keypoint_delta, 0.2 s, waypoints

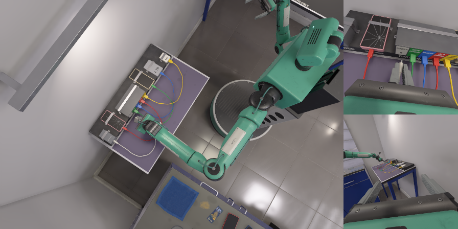R 471 1183 833, -90 7 -43, -43 2 90, 110. L -217 1324 193, -57 72 39, 56 0 83, 10. Base. Camera 2238, -1 99 16, 100 1 0

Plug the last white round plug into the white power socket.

R500500500500500500500500500 L492504506491502487503501502 B500500500
